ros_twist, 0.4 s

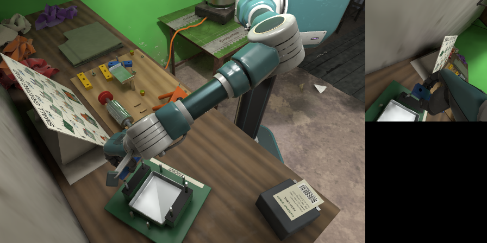R 481 -575 962, -3 2 -100, -58 -81 0, 23, tips 15 27 124, 23 65 125, 7 65 126, -10 43 56, -22 41 51. Base. Camera 837 -439 1556, -64 4 -77, 8 100 -2

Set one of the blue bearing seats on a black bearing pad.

twist: {linear: {x: 0.011, y: 0.005, z: -0.019}, angular: {x: 0.00, y: -0.01, z: 0.03}}
gripper: {position: 0.008}
thumb: {thumb_x: 0.000, thumb_y: 0.000, thumb_z: 0.000}
index: {index_x: 0.000, index_y: 0.000, index_z: 0.000}
middle: {middle_x: 0.000, middle_y: 0.000, middle_z: 0.000}
ring: {ring_x: 0.000, ring_y: 0.000, ring_z: 0.000}
little: {little_x: 0.000, little_y: 0.000, little_z: 0.000}
cmd_vel: {linear: {x: 0.000, y: 0.000}, angular: {z: 0.000}}
